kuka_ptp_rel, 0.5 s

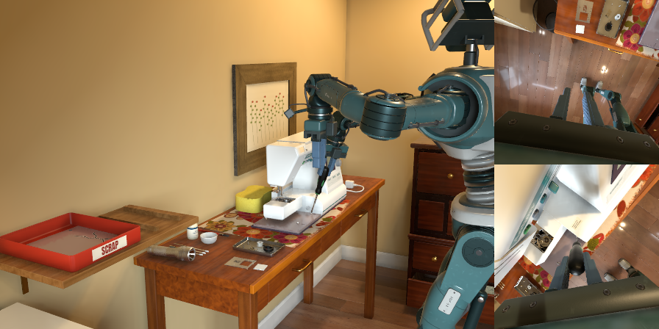R joints 76 36 -89 98 -119 78 -74, 521 -146 952, 30 -3 -95, -62 -76 -17, 25. L joints 92 77 -80 123 97 -99 46, 358 328 1095, 1 0 -100, 1 -100 0, 24. Torso joints 469. Base. Camera -138 1598 1382, 48 -85 -21, -87 -49 -2

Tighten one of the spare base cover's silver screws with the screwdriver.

R: PTP_REL {A1 5.79, A2 -0.64, A3 -7.60, A4 -0.13, A5 3.26, A6 -4.10, A7 -55.83}
R: GRIP(0.3)
L: GRIP(24.8)
